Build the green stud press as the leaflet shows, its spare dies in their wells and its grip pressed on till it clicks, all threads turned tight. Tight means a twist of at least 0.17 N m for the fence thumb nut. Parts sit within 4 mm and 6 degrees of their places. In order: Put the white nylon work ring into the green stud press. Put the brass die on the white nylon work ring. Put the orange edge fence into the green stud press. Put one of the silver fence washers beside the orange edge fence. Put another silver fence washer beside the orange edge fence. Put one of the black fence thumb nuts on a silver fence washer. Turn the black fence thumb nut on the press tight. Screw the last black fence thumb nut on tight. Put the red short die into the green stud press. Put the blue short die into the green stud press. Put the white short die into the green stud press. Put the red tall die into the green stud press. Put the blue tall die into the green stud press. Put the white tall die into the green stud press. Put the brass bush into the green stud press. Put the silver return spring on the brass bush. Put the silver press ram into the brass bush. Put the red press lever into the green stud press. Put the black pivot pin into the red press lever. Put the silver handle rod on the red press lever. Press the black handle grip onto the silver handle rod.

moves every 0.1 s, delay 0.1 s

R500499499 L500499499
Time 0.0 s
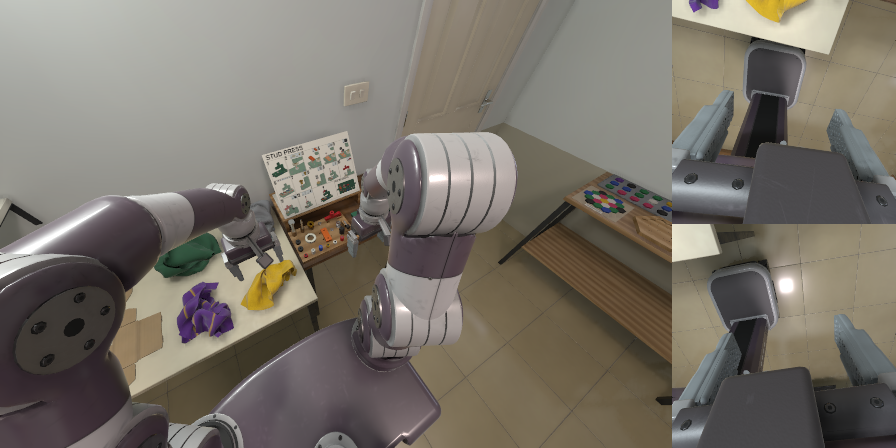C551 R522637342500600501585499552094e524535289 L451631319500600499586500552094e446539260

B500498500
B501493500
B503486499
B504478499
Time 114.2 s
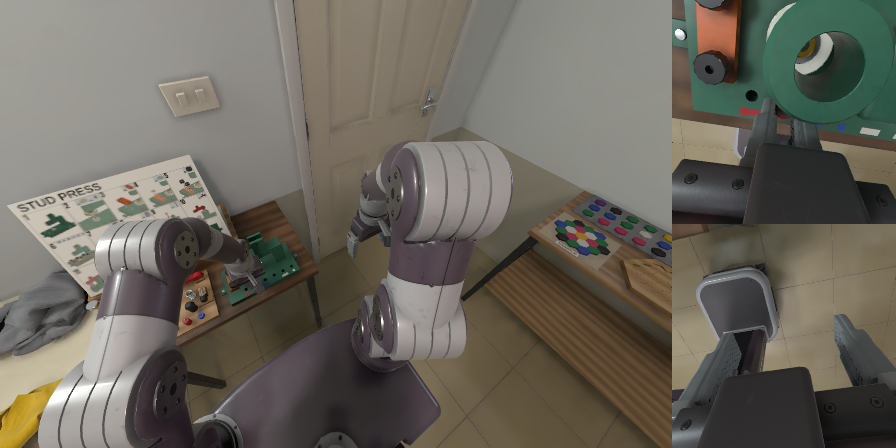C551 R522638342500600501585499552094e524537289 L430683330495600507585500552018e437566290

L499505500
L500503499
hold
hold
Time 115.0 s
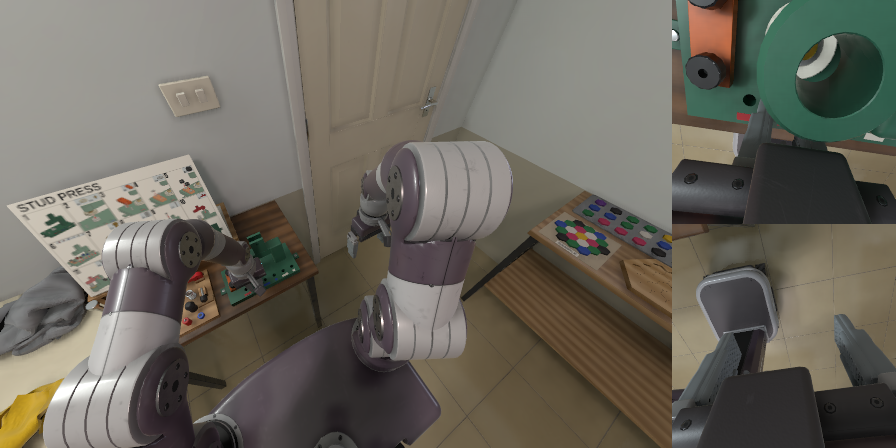C551 R522638342500600501585499552094e524537289 L430684330495600507585501552024e437567291

L498487497
L488488490
Re500501500 L475493482e484489493
L464495474
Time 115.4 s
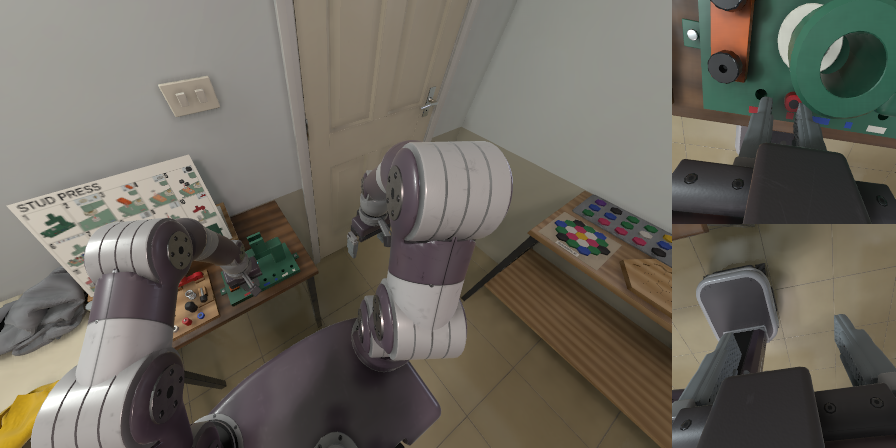C551 R522638342500600500585500552094e524537289 L425680327495600507585500552024e434563288

L459495469500500500503
L457494467
L456494467
L456495467
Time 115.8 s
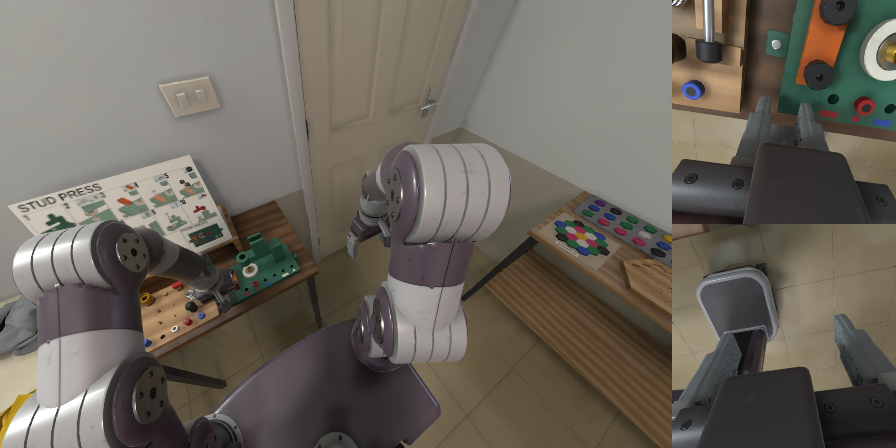C551 R522638342500600500585500552094e524537289 L408678314496600508585499552027e423559280

L459496469
L469501476
L480507484
L490507492
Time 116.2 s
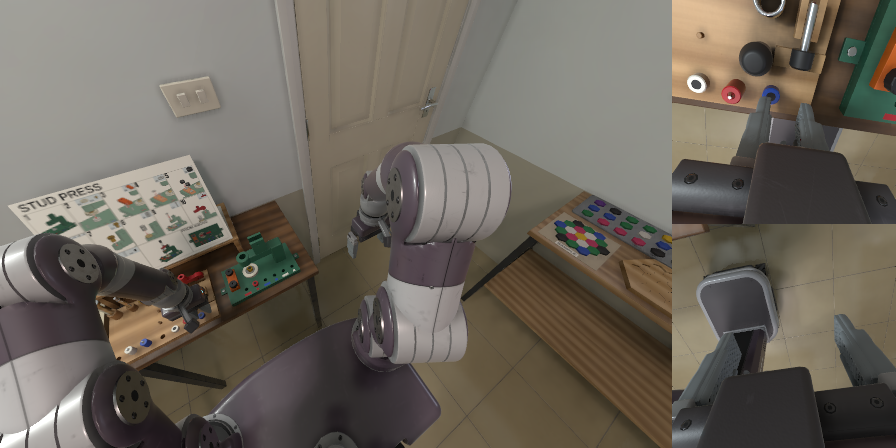C551 R522638342500600501585499552094e524537289 L395679304496600508585499552027e414559275

hold
hold
hold
L499504499
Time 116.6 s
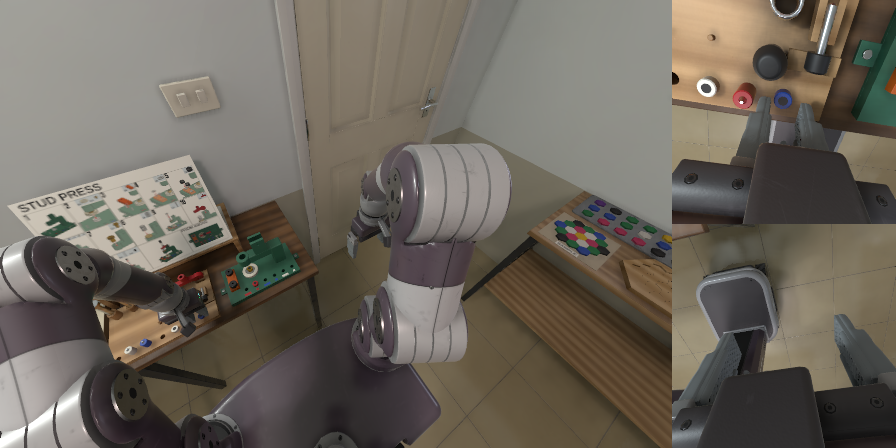C551 R522638342500600501585499552094e524537289 L394680304496600507585500552027e413560275

L498509499
L498510499
L500508499
L500506499
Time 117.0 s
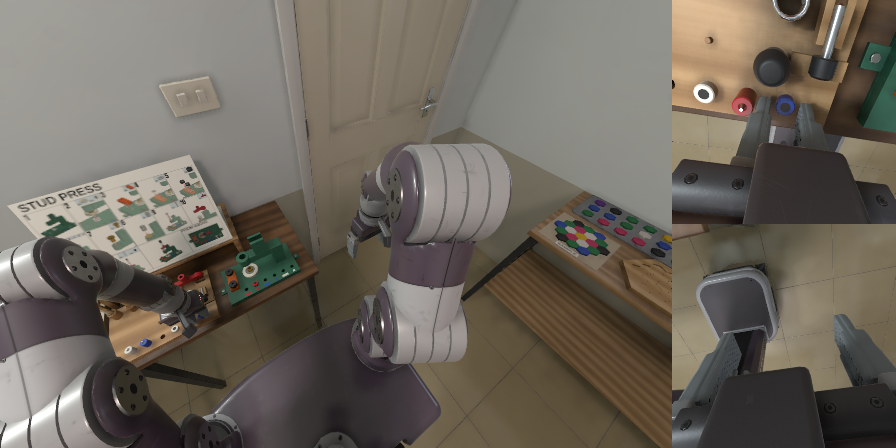C551 R522638342500600501585499552094e524537289 L394684304496600507585500552027e412562277

L500505499
hold
hold
L501499499500500500483
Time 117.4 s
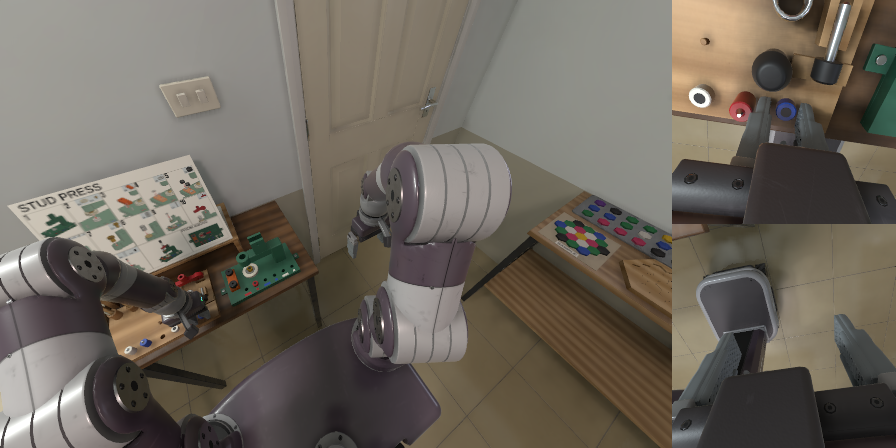C551 R522638342500600501585499552094e524537289 L393685304496600507585500552027e411564278

hold
hold
hold
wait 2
L500491499
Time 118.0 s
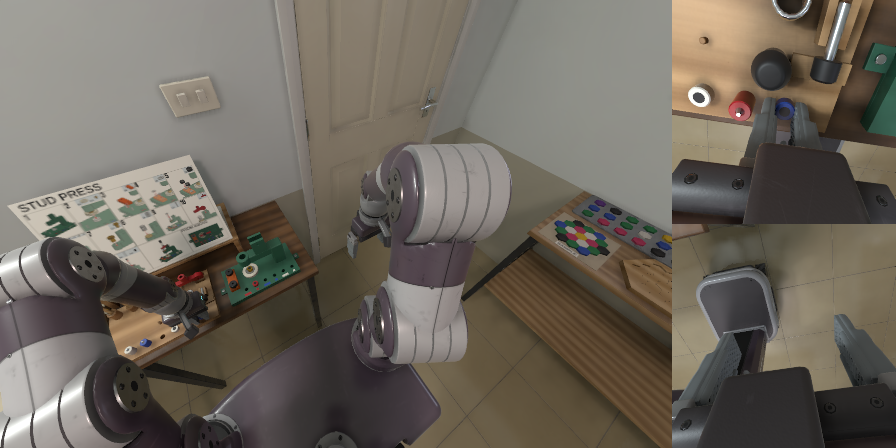C551 R522638342500600501585499552094e524537289 L394685304496600507585500552018e411564278

L502483501
L511481507
L522483514
L532483521
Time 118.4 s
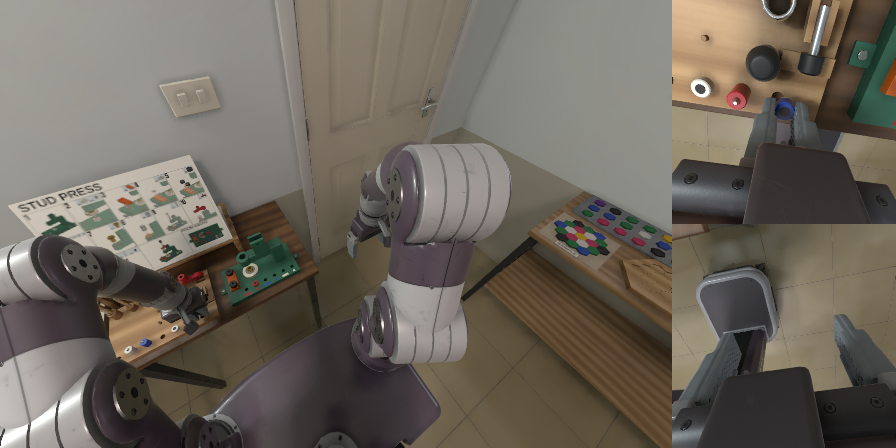C551 R522638342500600501585499552094e524537289 L398679307495600507585500552018e417559277

L539481526
L542482528
L543485528
L543491529
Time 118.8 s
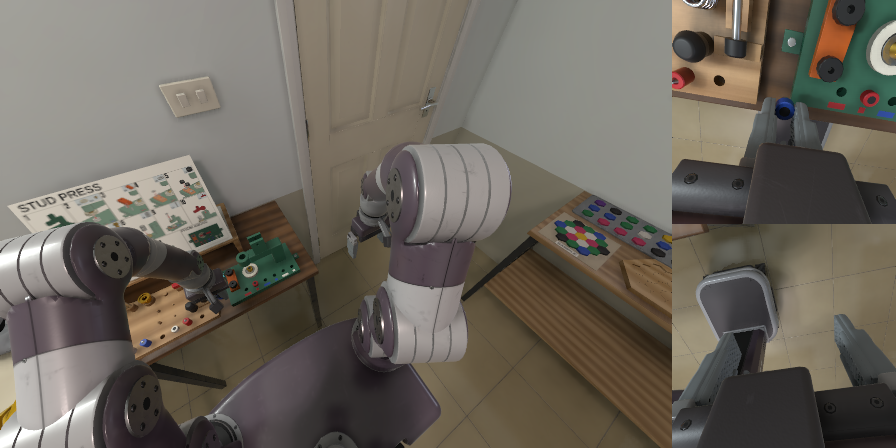C551 R522638342500600501585499552094e524537289 L414672318495600507585501552018e428555279

L544497530
L544504530
L544509529
L542512528
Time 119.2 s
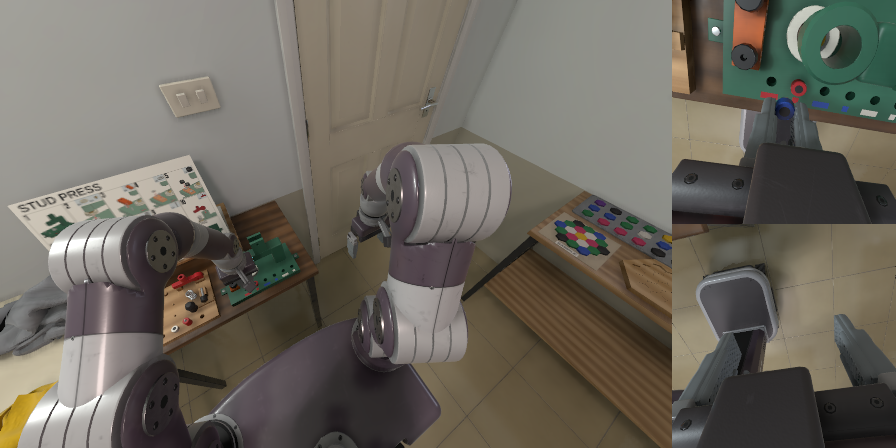C551 R522638342500600501585499552094e524537288 L432673330495600506585501552018e439559286

L539514525
L529516518
L518517511
L509511505
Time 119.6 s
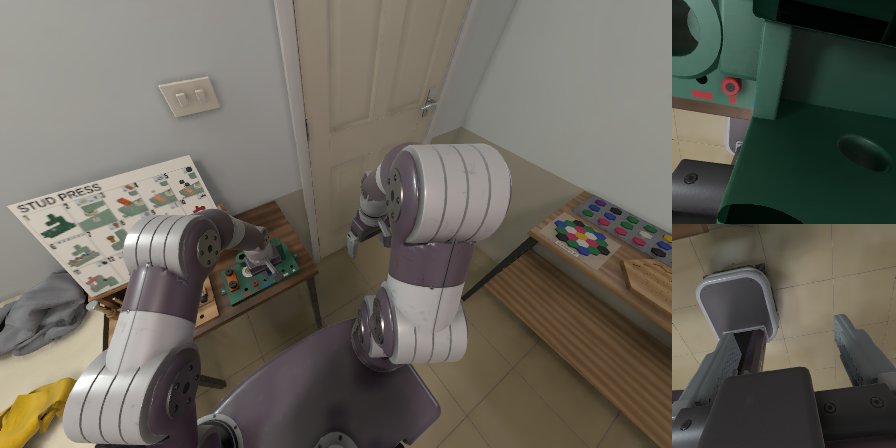C551 R522638342500600501585499552094e524537288 L444679338495600506585501552018e445567292

hold
hold
hold
L499501499
L500503500
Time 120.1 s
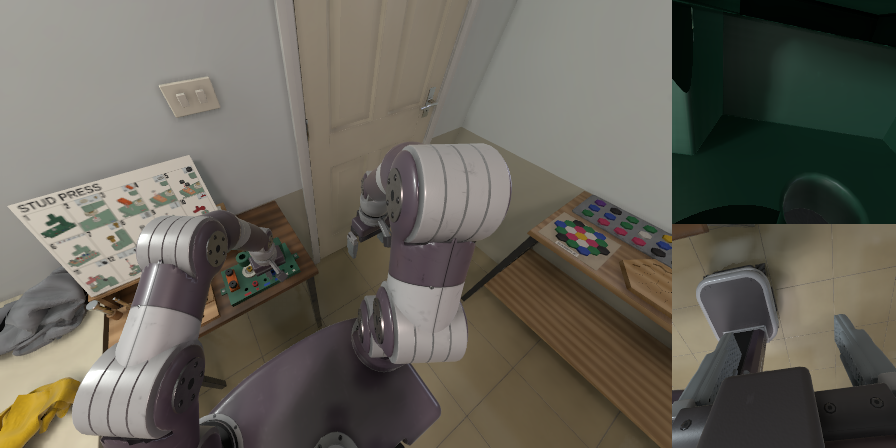C551 R522638342500600501585499552094e524537288 L445680339495600507585500552018e446568293

L500504500
L500504500
L500504499
L500504499
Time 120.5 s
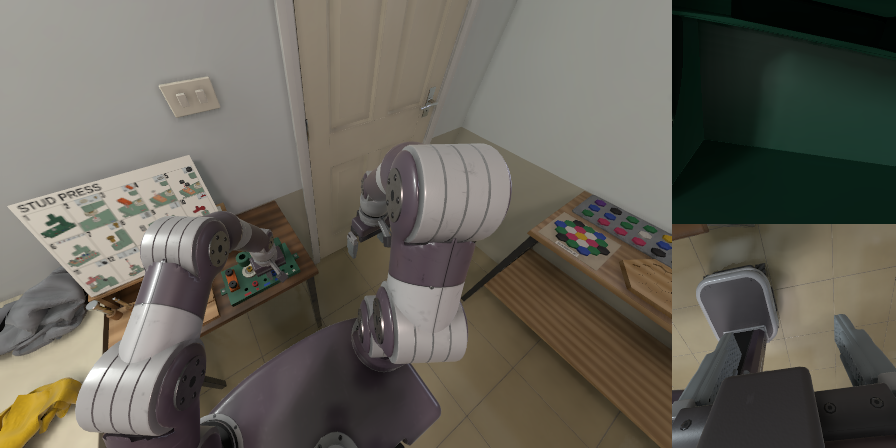C551 R522638342500600501585499552094e524537288 L445682339495600507585501552018e446569294

L500506499
L500505499
L500503499
hold
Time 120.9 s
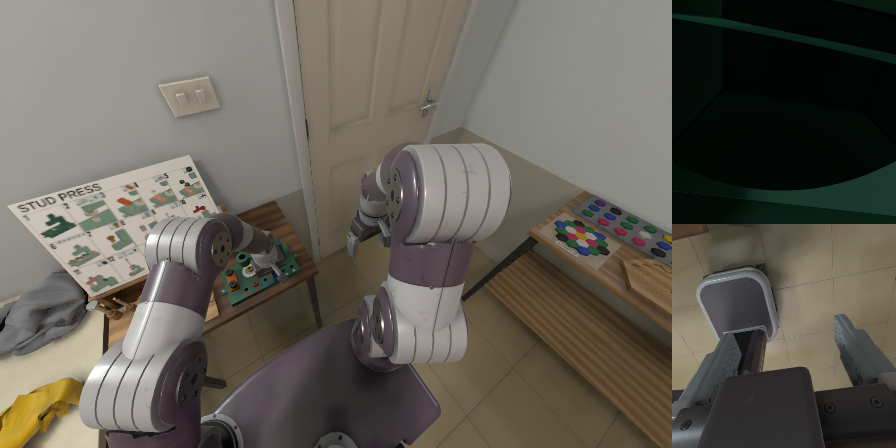C551 R522638342500600501585499552094e524537288 L445685339495600507585501552018e446571295

hold
L500499499500500500510
L500499499500500500506
hold
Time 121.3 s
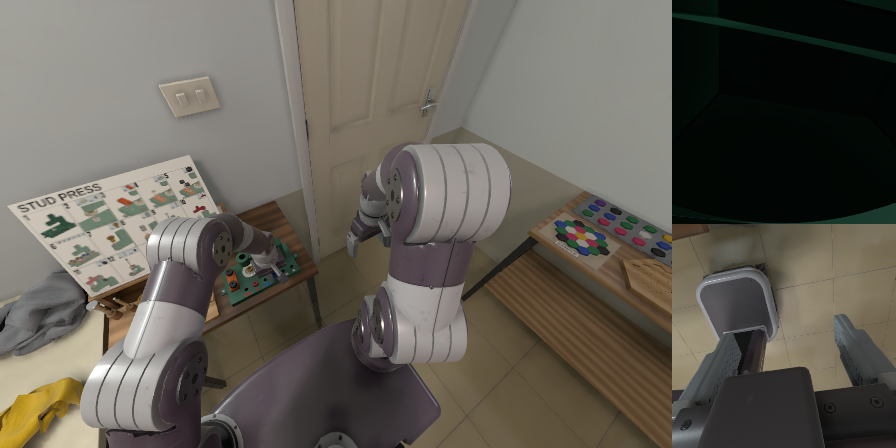C551 R522638342500600501585499552094e524537288 L445685340495600507585501552027e446571295

hold
L500498499
L500492499
L499485498
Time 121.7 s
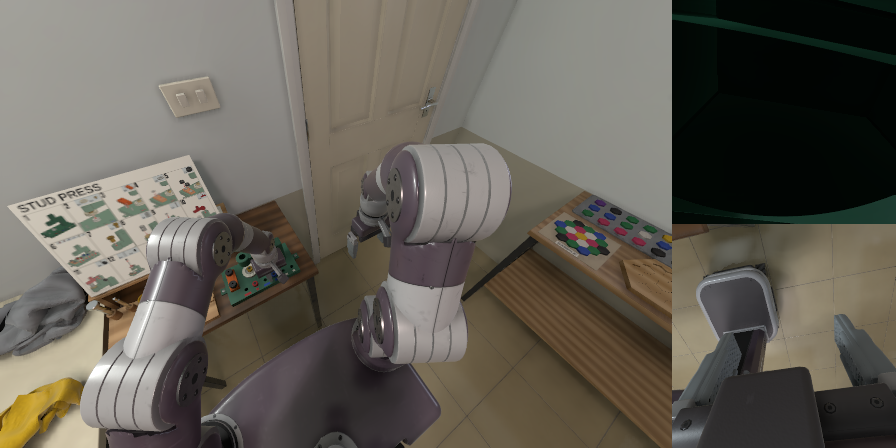C551 R522638342500600500585499552094e524537288 L445684339495600507585501552024e446570295

L494478495
L487475490
L474478482
L463483475
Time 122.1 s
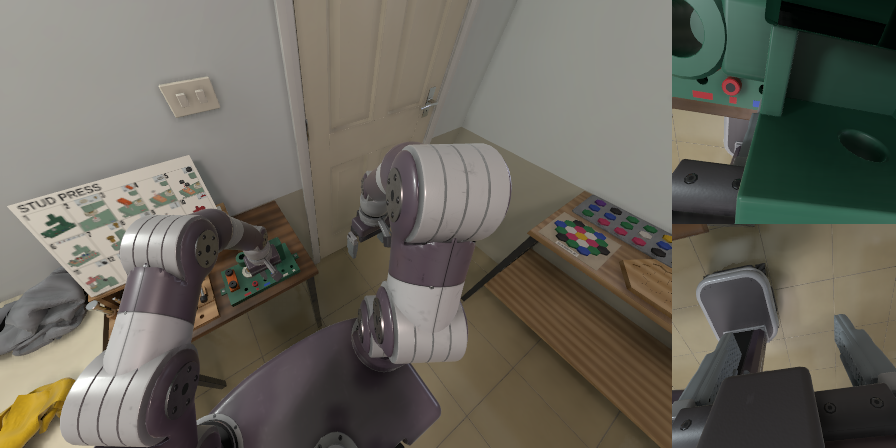C551 R522638342500600500585500552094e524537288 L439675336495600507585500552024e442563289

L458486471500500500500
L457487470
L456489470
L455491469499500500503
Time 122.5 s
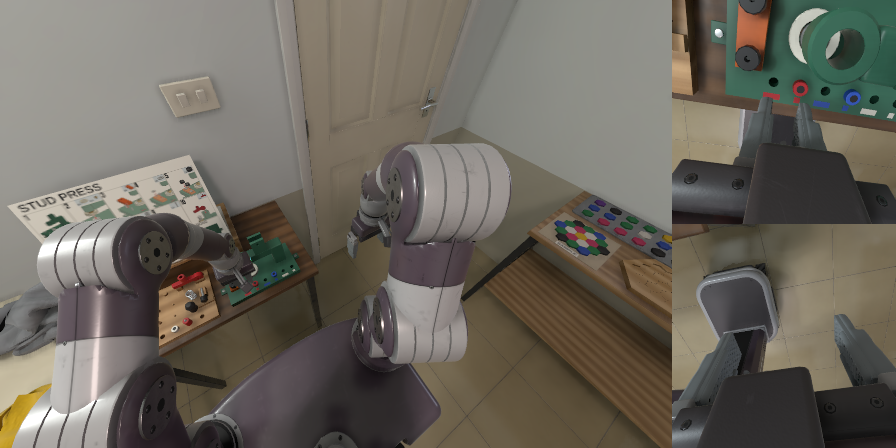C551 R522638342500600500585500552094e524537289 L422670324496600508585499552024e433555280

L455496469
L455500469
L455504469
L456507469
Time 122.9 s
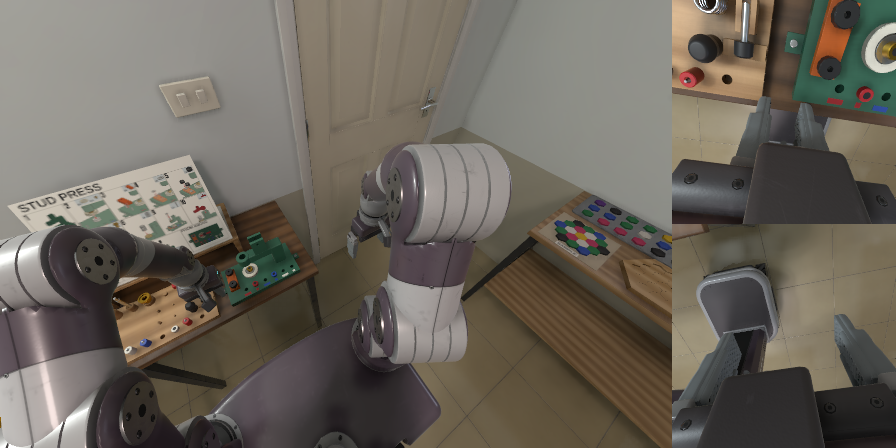C551 R522638342500600501585500552094e524537289 L404669312497600507585499552027e422553274

L456510470
L457513470
L458514471
L461514473
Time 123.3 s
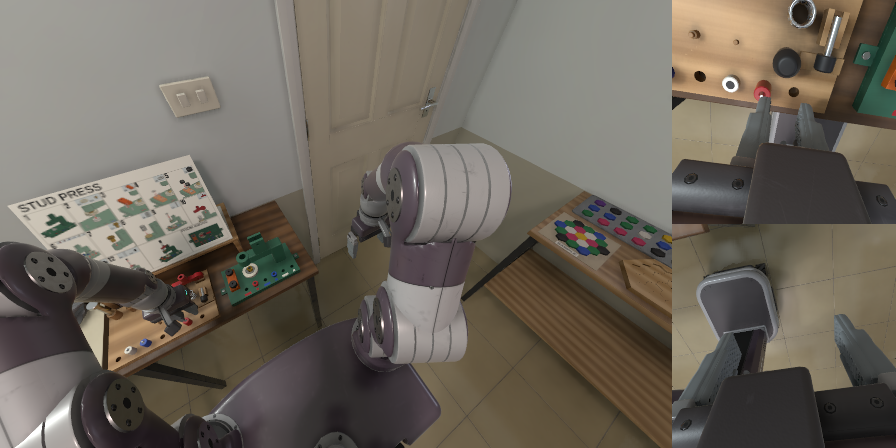C551 R522638342500600501585500552094e524537289 L386674300497600507585499552027e411556269

L470515479
L482517486
L492511493
L497504498
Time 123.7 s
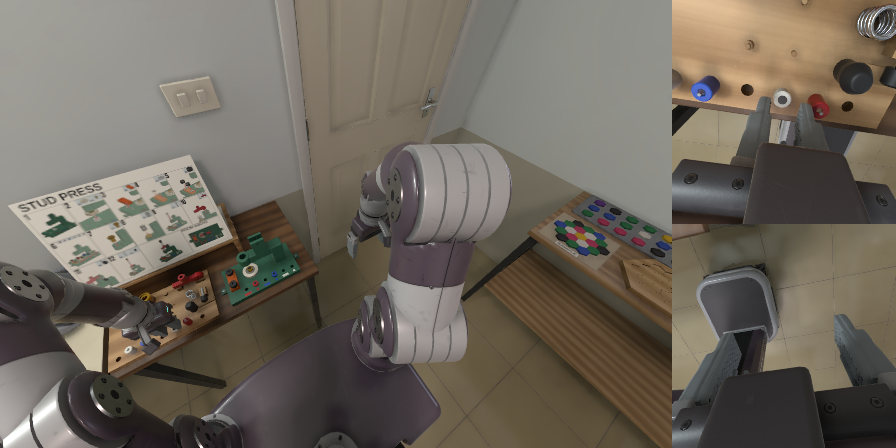C551 R522638342500600501585499552094e524537289 L378680294497600507585499552027e404561268

hold
L500499500500500501500
hold
L501499499
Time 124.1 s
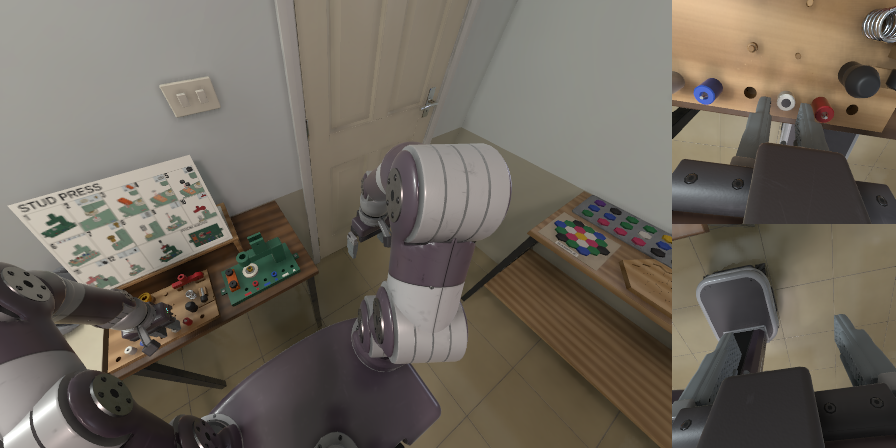C551 R522638342500600501585499552094e524537289 L377680294496600507585500552027e403561268

L501500499
L501504499
L501507500
L501508500
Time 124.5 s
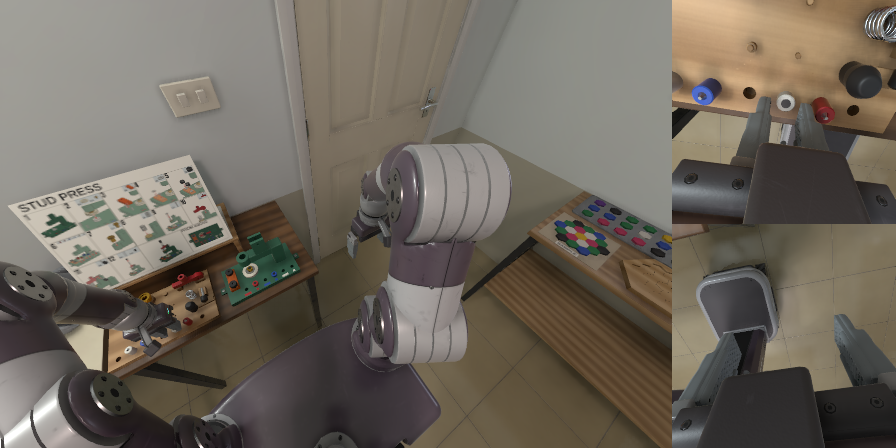C551 R522638342500600501585499552094e524537289 L378682294496600507585500552027e403562269

L501507500
L501506499
L501505499
hold
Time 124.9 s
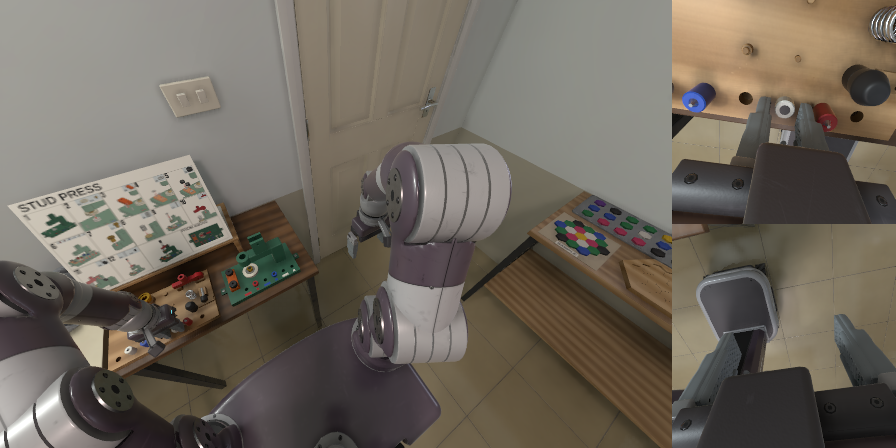C551 R522638342500600501585499552094e524537289 L378685294496600507585500552027e402564270

L500500499
L500499499500500501483
hold
hold
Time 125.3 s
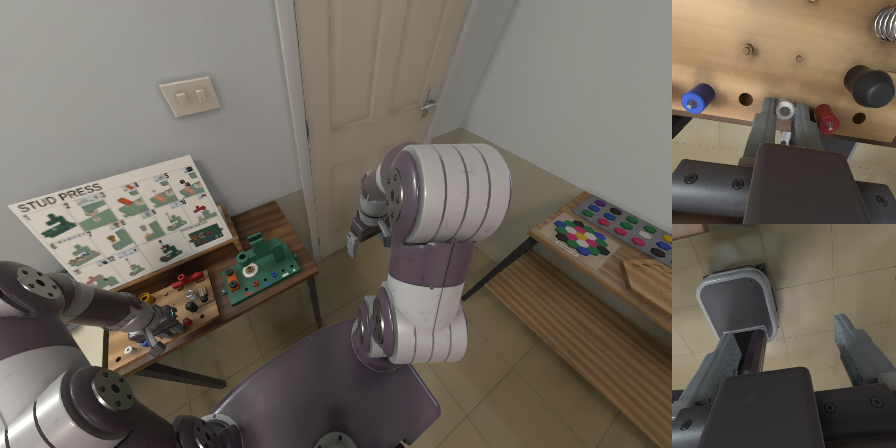C551 R522638342500600501585499552094e524537289 L378685294495600507585501552018e402565270

hold
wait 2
L501490499
L501481500
L504472502
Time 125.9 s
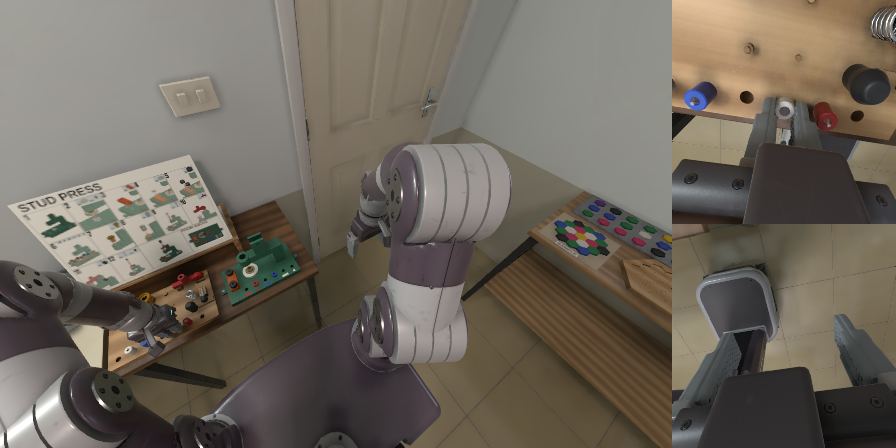C551 R522638342500600501585499552094e524537289 L378682294495600507585501552018e404562269

L510469505
L524475514
L537486524500500499500
L545496530
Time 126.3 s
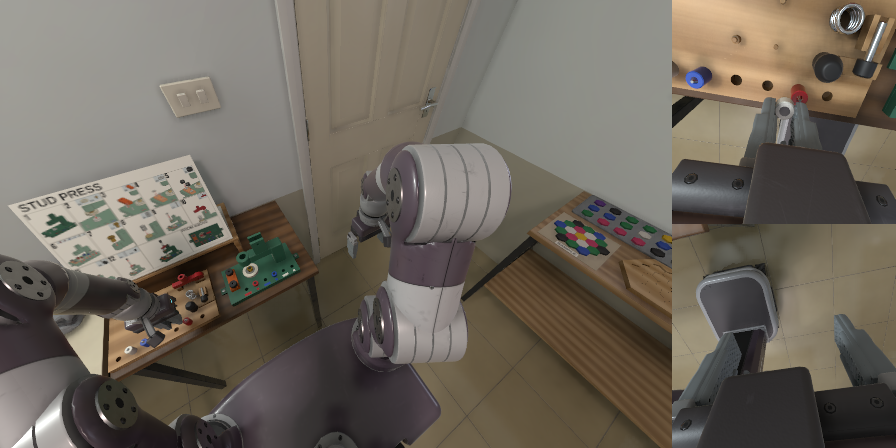C551 R522638342500600501585499552094e524537289 L386672300495600506585501552018e412555269

L548501531
L548503531
L548504531
L548504531
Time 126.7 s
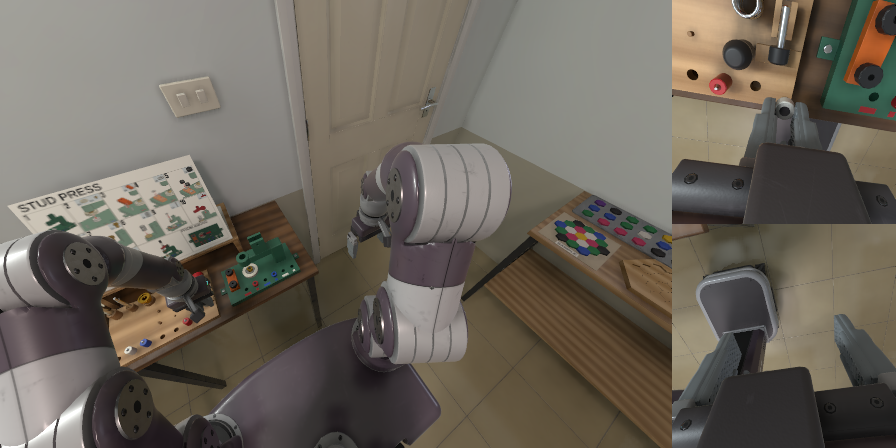C551 R522638342500600501585499552094e524537289 L406673313495600506585501552018e423556276

L548504530
L548503531
L548504531
L548504530
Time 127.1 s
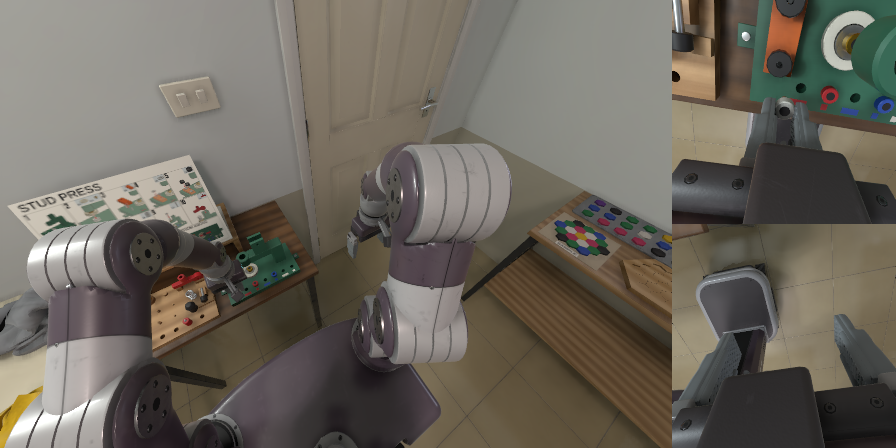C551 R522638342500600501585499552094e524537288 L425675326494600506585502552018e435559284

L549504530
L548503531
L548503531
L547504529
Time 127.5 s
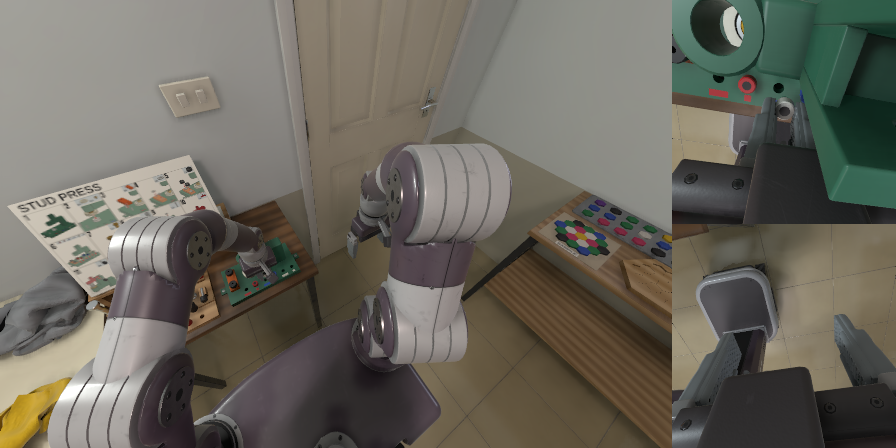C551 R522638342500600501585499552094e524537288 L444676338494600506585502552018e446565291

L543505527
L533509521
L522512514
L511509506
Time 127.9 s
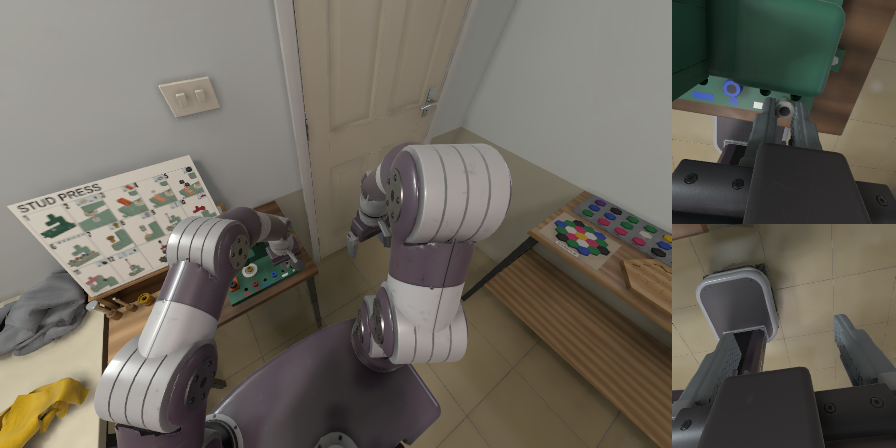C551 R522638342500600501585499552094e524537288 L458680348495600506585501552018e454573296

hold
hold
hold
hold
L499501500
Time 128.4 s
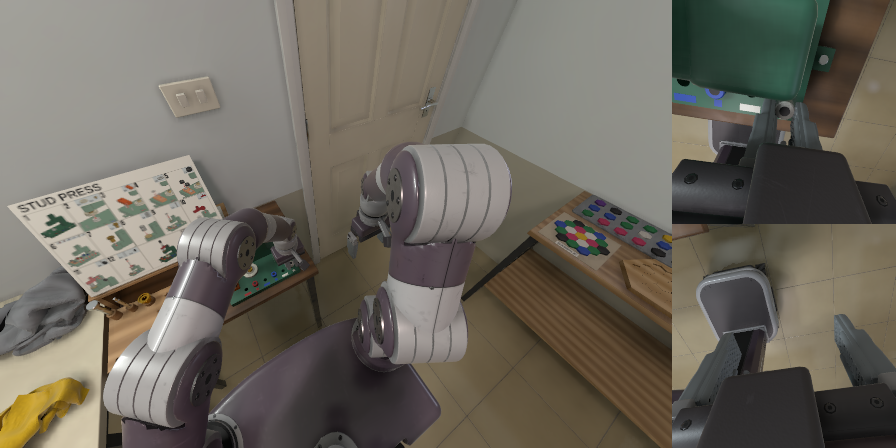C551 R522638342500600501585499552094e524537288 L459681348495600507585501552018e454574296

L499503500
L499504499
L499504499501500500500
L499504499
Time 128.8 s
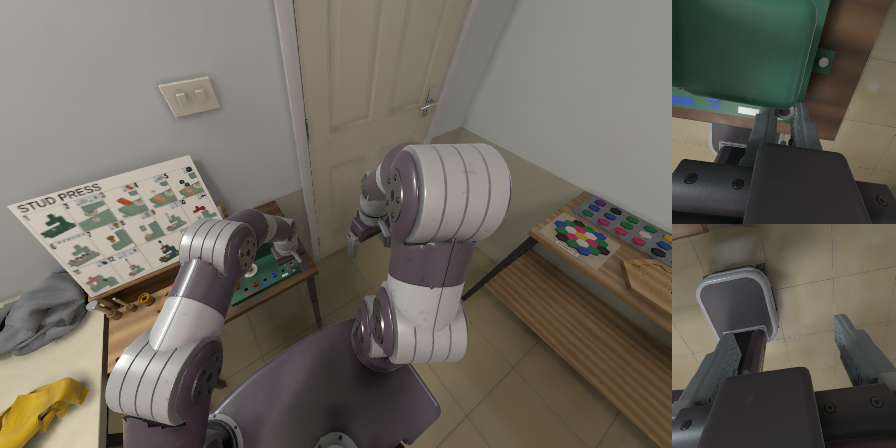C551 R522638342500600501585499552094e524537288 L459682348495600507585501552018e454575297

L500505499
L500507499
L500499500
L500495500
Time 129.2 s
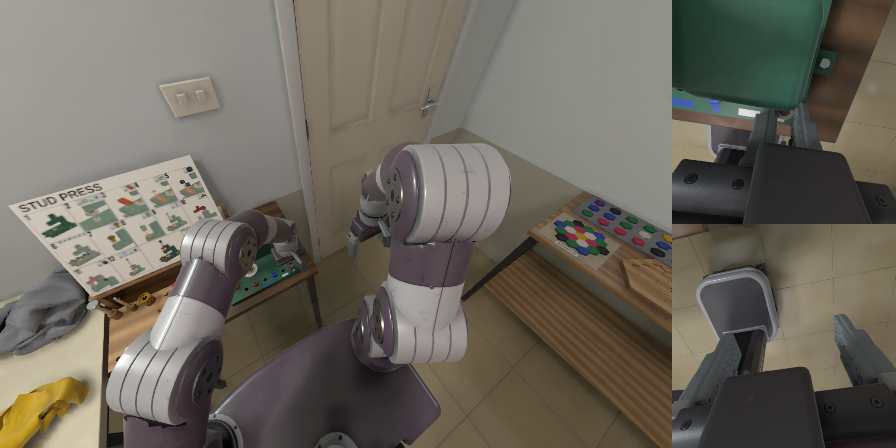C551 R522638342500600501585499552094e524537289 L459684349495600507585501552018e454575298

L500495499
hold
hold
hold
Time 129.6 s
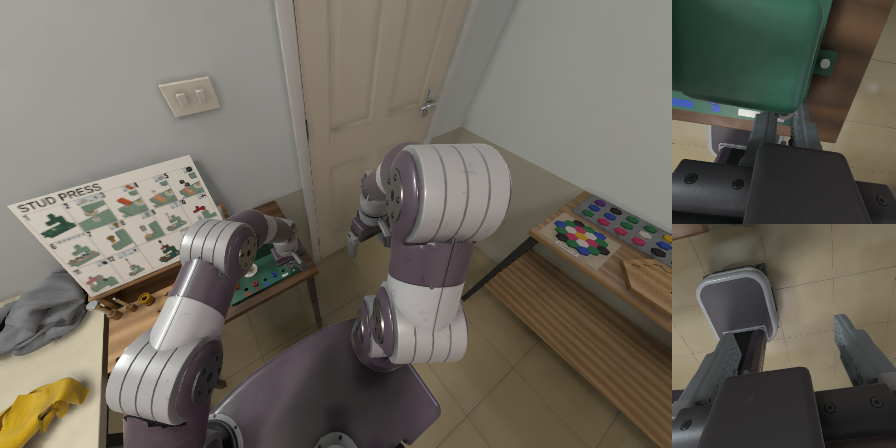C551 R522638342500600501585499552094e524537288 L459683348495600507585501552018e454575297

L500499498
L499500498
hold
L499500499
L500499500
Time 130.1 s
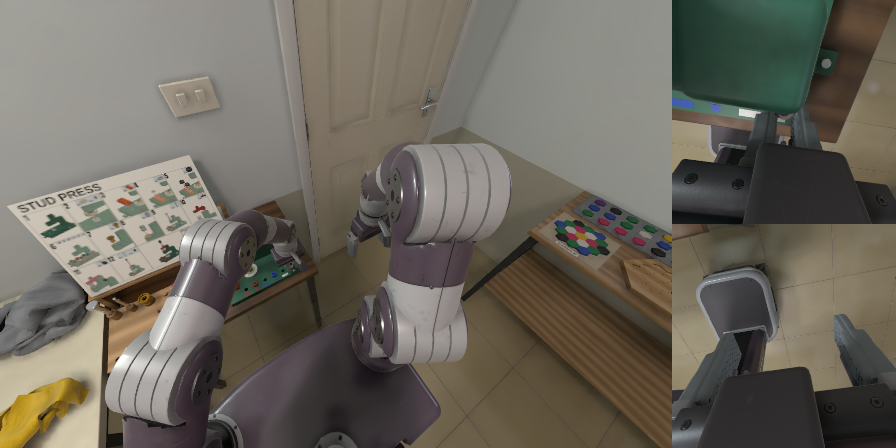C551 R522638342500600501585499552094e524537288 L459683348495600507585500552018e454575297

L501499499
hold
L500499498
hold
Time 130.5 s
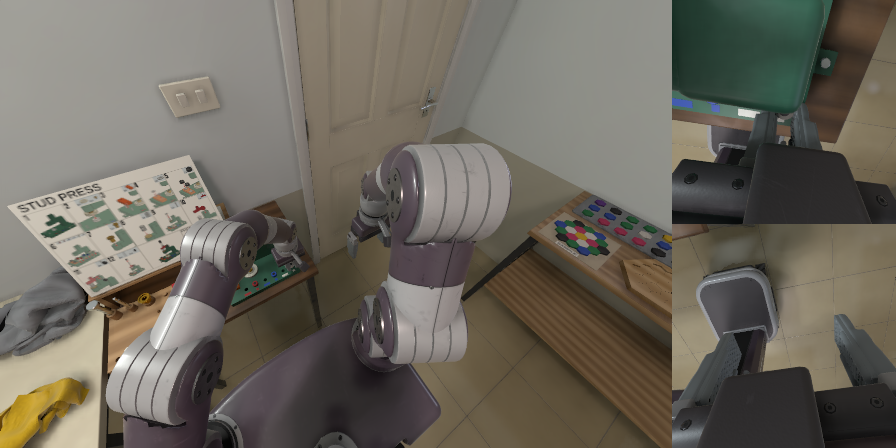C551 R522638342500600501585499552094e524537288 L459683348495600507585500552018e454575297

L499499498
L499499499
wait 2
L500500499
L500502499
L500503499
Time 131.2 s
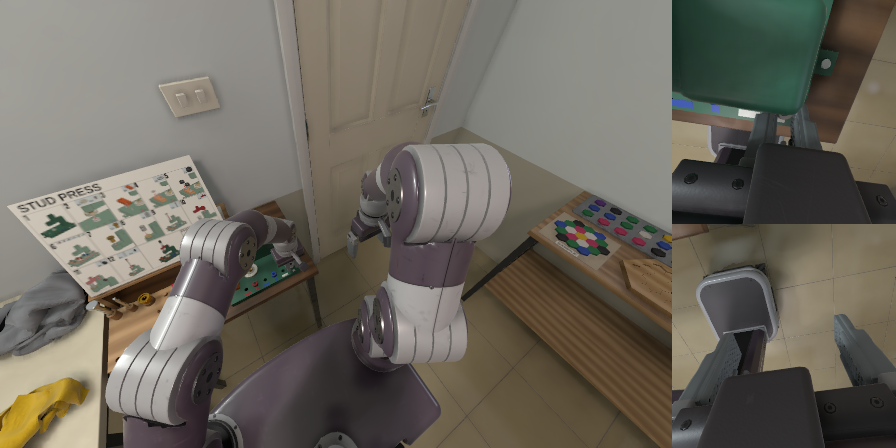C551 R522638342500600501585499552094e524537288 L459683348495600507585500552018e454575297

L500503499
L500502498
hold
hold
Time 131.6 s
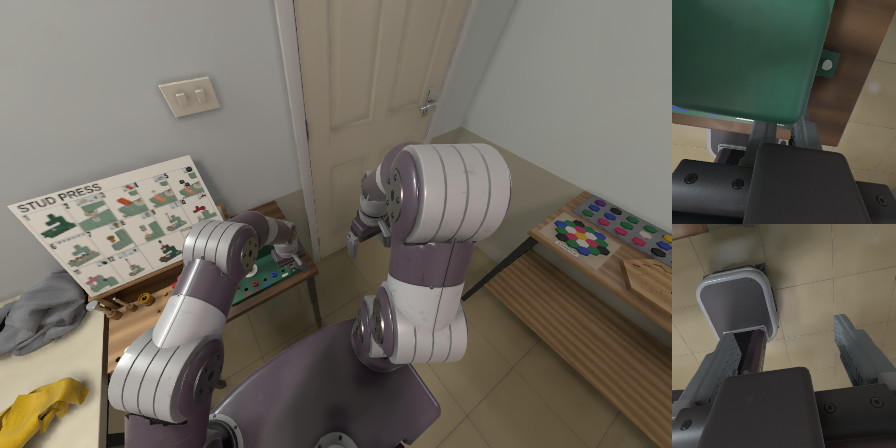C551 R522638342500600501585499552094e524537288 L459685348495600507585500552018e454576298

L499499499
hold
L500499499500500500510
L500499499500500500506
hold
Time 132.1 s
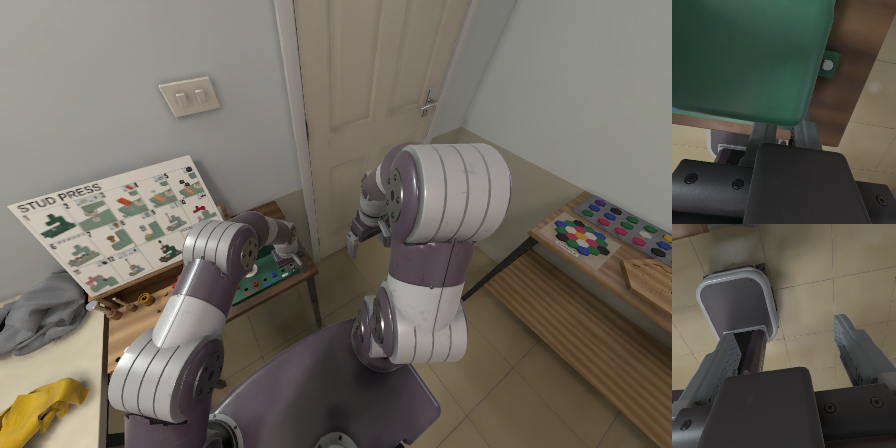C551 R522638342500600501585499552094e524537288 L459685348495600507585501552028e454576298

hold
L499496498
L499489498
L496482496
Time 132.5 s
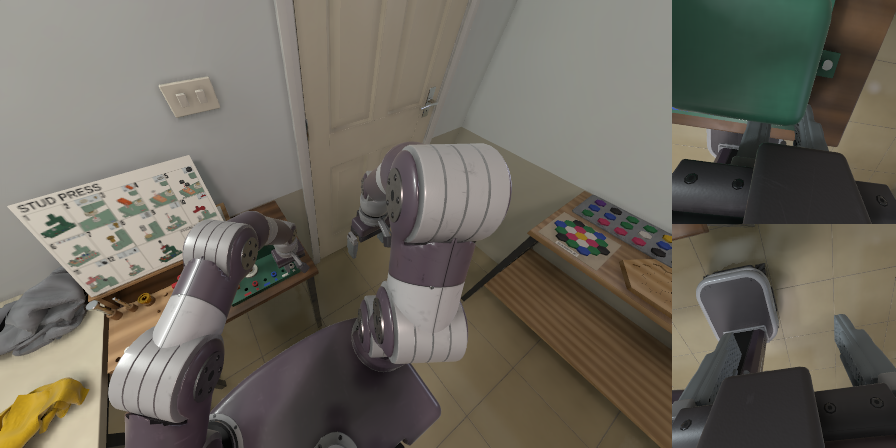C551 R522638342500600500585500552094e524537288 L459684348495600507585501552024e454575297

L489477492
L478480485
L465489476
L456496470
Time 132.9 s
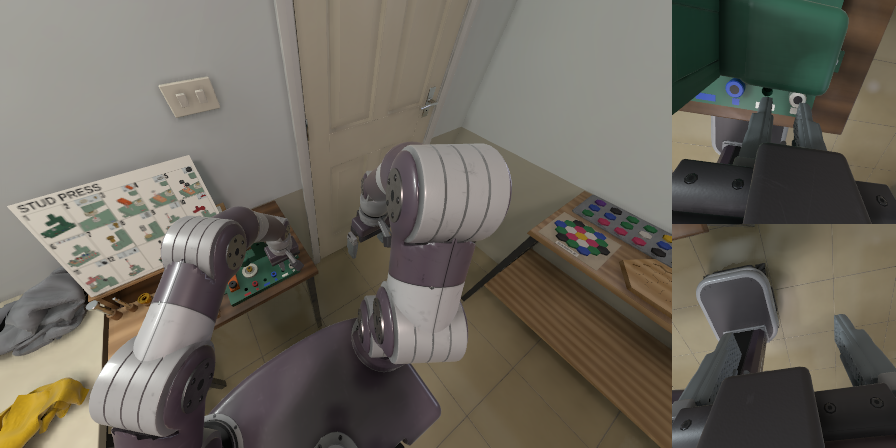C551 R522638342500600500585500552094e524537288 L452676344495600508585500552024e449567292

L453497468
L453497468
L454498468
L454498468499500501503
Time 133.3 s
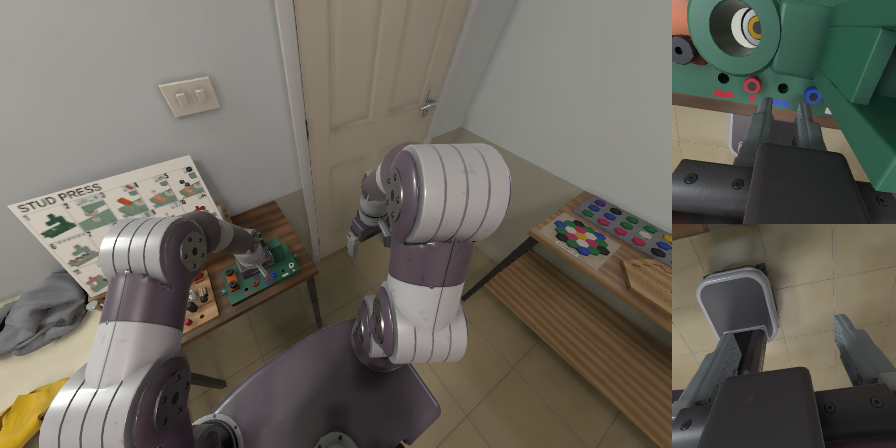C551 R522638342500600500585500552094e524537289 L434675331496600508585500552024e438561285

L453498468
L453498468
L453498468
L453497468
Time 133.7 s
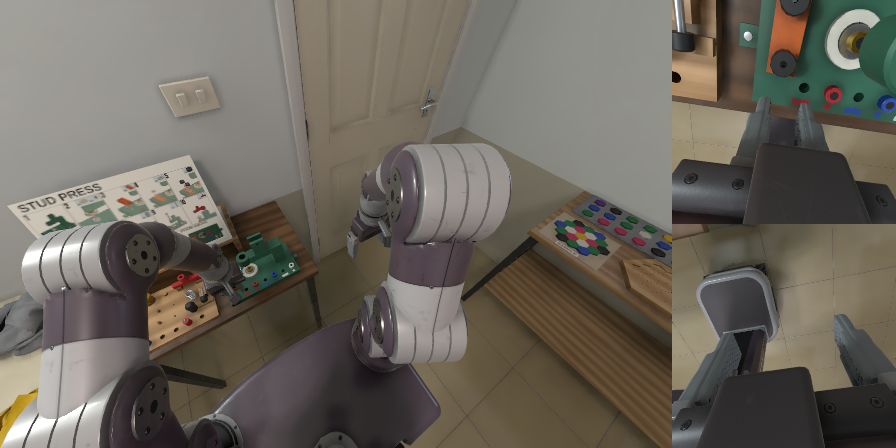C551 R522638342500600500585500552094e524537289 L415674318496600507586500552027e427557279

L453497468
L454498469
L455498469
L462501473
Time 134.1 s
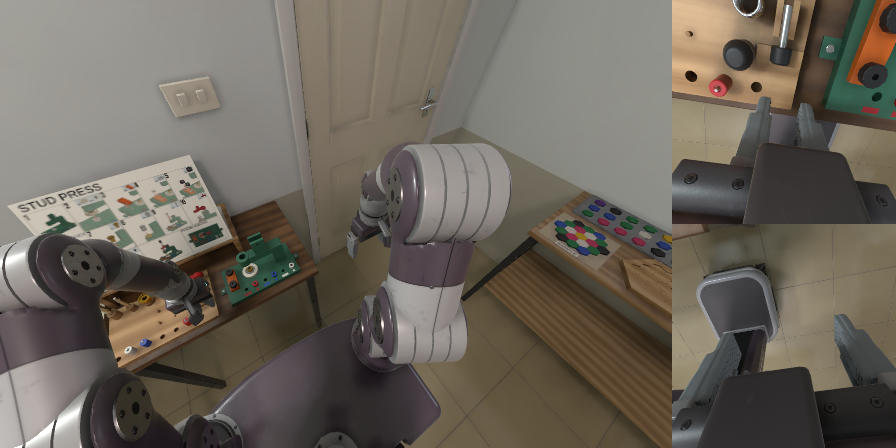C551 R522638342500600501585500552094e524537289 L398674307496600508585500552027e418556273

L472507481
L484509489
hold
hold
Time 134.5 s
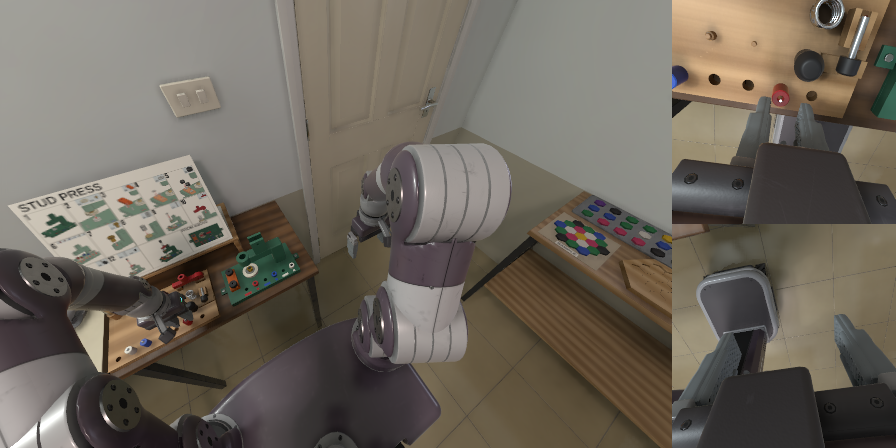C551 R522638342500600501585499552094e524537289 L386676299496600507585500552027e410558269

L500499500
hold
L500502499
L500508499
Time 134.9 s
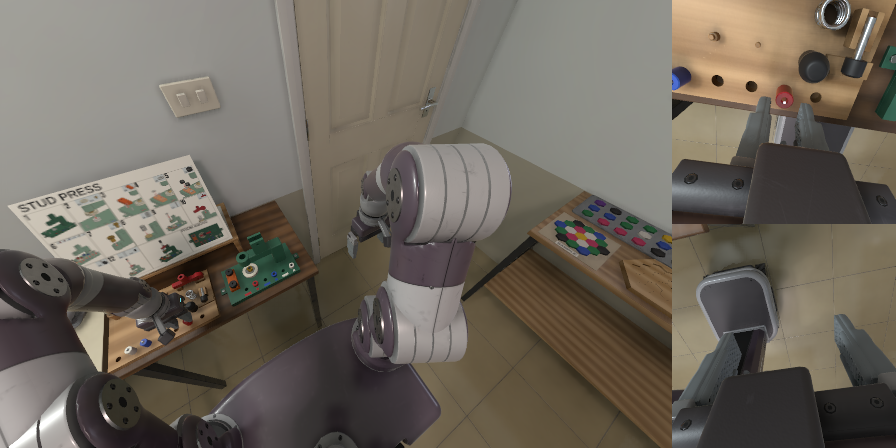C551 R522638342500600501585499552094e524537289 L386676299495600507585500552027e410558270

L500511499
L501511499
L501508499
L501506499
